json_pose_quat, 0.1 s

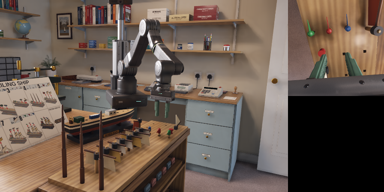R 715 17 109, 0 0 -100, -73 -68 0, 40. Base. Camera 1761 -411 403, -94 30 -18, 30 95 3
{"arm": {"position": [0.715, 0.017, 0.109], "rotation": [0.002, 0.917, -0.399, 0.001], "gripper": 0.040}, "base": [0.000, 0.000, 0.000]}

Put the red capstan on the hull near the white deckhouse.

{"arm": {"position": [0.731, 0.046, 0.093], "rotation": [0.001, 0.922, -0.388, 0.001]}}
